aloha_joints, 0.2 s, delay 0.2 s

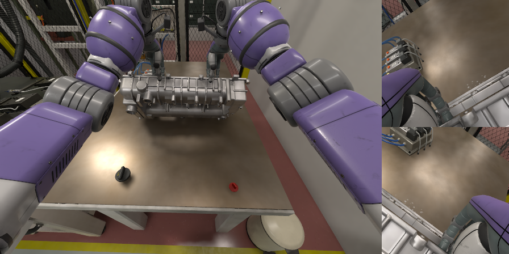R joints 103 4 -45 43 46 -93 23, 644 -50 1161, -25 4 -97, 96 11 -25, 3, tips 17 32 121, 20 54 121, 4 47 126, -13 48 122. L joints 95 11 -29 55 32 -104 21, 635 152 1167, -25 -6 -97, -97 -6 26, 2, tips 14 -35 122, 21 -56 122, 4 -49 126, -12 -56 120. Torso joints 497. Base. Head 3 45. Camera 126 3 1394, 71 4 -70, 5 -100 0
[1.661, 0.199, -0.503, 0.962, 0.554, -1.811, 0.374, 0.02, 0.014, -0.035, 0.122, 0.021, -0.056, 0.122, 0.004, -0.049, 0.126, -0.012, -0.056, 0.120, 1.792, 0.064, -0.790, 0.748, 0.805, -1.621, 0.395, 0.03, 0.017, 0.032, 0.121, 0.020, 0.054, 0.121, 0.004, 0.047, 0.126, -0.013, 0.048, 0.122, 0.497, 0.000, 0.000, 0.000, 0.050, 0.780]

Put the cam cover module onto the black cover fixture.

[1.672, 0.201, -0.538, 0.919, 0.571, -1.774, 0.372, 0.00, 0.018, -0.064, 0.109, 0.021, -0.052, 0.120, 0.007, -0.023, 0.105, -0.012, -0.054, 0.119, 1.816, 0.031, -0.791, 0.659, 0.793, -1.594, 0.368, 0.00, 0.021, 0.065, 0.106, 0.020, 0.044, 0.116, 0.006, 0.033, 0.117, -0.012, 0.041, 0.119, 0.497, 0.000, 0.000, 0.000, 0.050, 0.781]
